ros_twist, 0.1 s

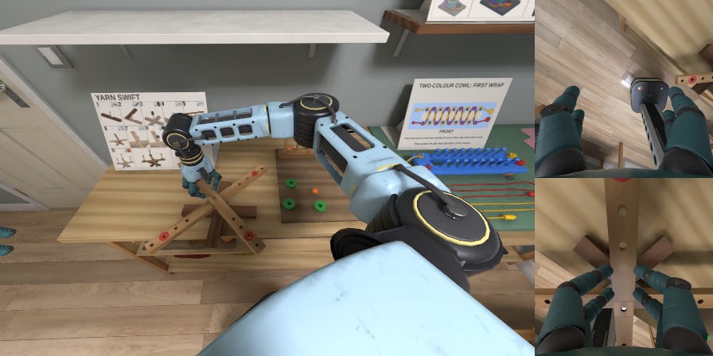R 515 -90 104, 0 0 -100, 13 -99 0, 25, tips 19 -21 130, 19 20 131, -19 20 130, -19 -21 131. L 468 314 282, 0 0 -100, 0 -100 0, 112, tips 19 66 131, 19 -66 131, -19 -66 131, -19 66 131. Base. Head -37 51. Camera 116 -44 583, 51 -38 -78, -60 -80 0

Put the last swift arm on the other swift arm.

right_twist: {linear: {x: 0.005, y: 0.002, z: -0.024}, angular: {x: 0.03, y: -0.03, z: 0.00}}
right_gripper: {position: 0.010}
right_thumb: {thumb_x: 0.000, thumb_y: 0.000, thumb_z: 0.000}
right_index: {index_x: 0.000, index_y: 0.000, index_z: 0.000}
right_middle: {middle_x: 0.000, middle_y: 0.000, middle_z: 0.000}
right_ring: {ring_x: 0.000, ring_y: 0.000, ring_z: 0.000}
left_twist: {linear: {x: 0.000, y: 0.000, z: 0.000}, angular: {x: 0.00, y: 0.00, z: 0.00}}
left_gripper: {position: 0.112}
left_thumb: {thumb_x: 0.000, thumb_y: 0.000, thumb_z: 0.000}
left_index: {index_x: 0.000, index_y: 0.000, index_z: 0.000}
left_middle: {middle_x: 0.000, middle_y: 0.000, middle_z: 0.000}
left_ring: {ring_x: 0.000, ring_y: 0.000, ring_z: 0.000}
cmd_vel: {linear: {x: 0.000, y: 0.000}, angular: {z: 0.00}}
head: {pan: 0.00, tilt: 0.00}
